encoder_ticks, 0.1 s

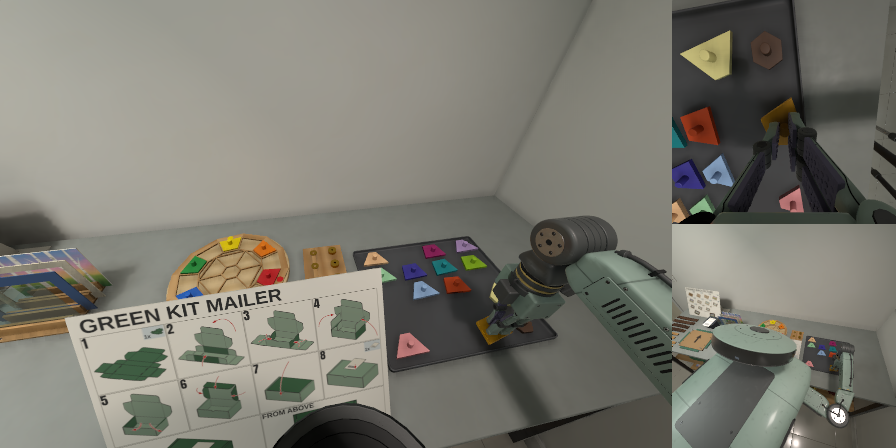R joints 103 92 -79 117 97 -99 -84, 533 -299 863, 0 0 -100, -99 -15 0, 10. Torso joints 609. Base. Camera 240 11 1348, 76 10 -64, 12 -99 0
3216,3098,1152,3380,3153,923,1097,10,609,0,0,2048

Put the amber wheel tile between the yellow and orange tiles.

3211,3131,1165,3374,3187,926,1261,0,607,0,0,2048
